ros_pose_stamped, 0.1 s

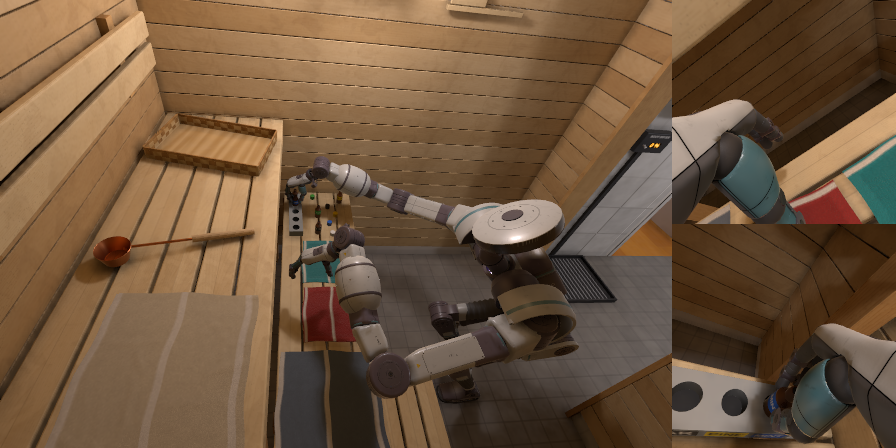R 902 -659 70, 1 -1 -100, 96 -29 1, 22, tips 21 35 153, 30 79 154, 5 76 155. L 814 -105 167, 0 0 -100, -100 0 0, 119, tips 22 14 152, 30 -130 154, 6 -130 154. Base. Camera 867 707 1230, -10 -71 -69, -99 4 11
right_pose: {position: {x: 0.9021, y: -0.6585, z: 0.0695}, orientation: {x: 0.803, y: 0.596, z: 0.000, w: 0.006}}
right_gripper: {position: 0.0223}
right_thumb: {thumb_x: 0.0206, thumb_y: 0.0349, thumb_z: 0.1530}
right_index: {index_x: 0.0301, index_y: 0.0791, index_z: 0.1544}
right_middle: {middle_x: 0.0053, middle_y: 0.0762, middle_z: 0.1546}
left_pose: {position: {x: 0.8139, y: -0.1052, z: 0.1669}, orientation: {x: 0.707, y: -0.707, z: 0.000, w: 0.000}}
left_gripper: {position: 0.1190}
left_thumb: {thumb_x: 0.0216, thumb_y: 0.0136, thumb_z: 0.1519}
left_index: {index_x: 0.0299, index_y: -0.1297, index_z: 0.1536}
left_middle: {middle_x: 0.0058, middle_y: -0.1302, middle_z: 0.1545}
base: {forward: 0.0000, left: 0.0000, turn_left: 0.000}

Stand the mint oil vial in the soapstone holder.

right_pose: {position: {x: 0.9021, y: -0.6585, z: 0.0624}, orientation: {x: 0.803, y: 0.596, z: 0.000, w: 0.006}}
right_gripper: {position: 0.0075}
right_thumb: {thumb_x: 0.0223, thumb_y: 0.0521, thumb_z: 0.1487}
right_index: {index_x: 0.0291, index_y: 0.0678, index_z: 0.1515}
right_middle: {middle_x: 0.0059, middle_y: 0.0717, middle_z: 0.1526}
left_pose: {position: {x: 0.8138, y: -0.1051, z: 0.1669}, orientation: {x: 0.707, y: -0.707, z: 0.000, w: 0.000}}
base: {forward: 0.0000, left: 0.0001, turn_left: 0.000}
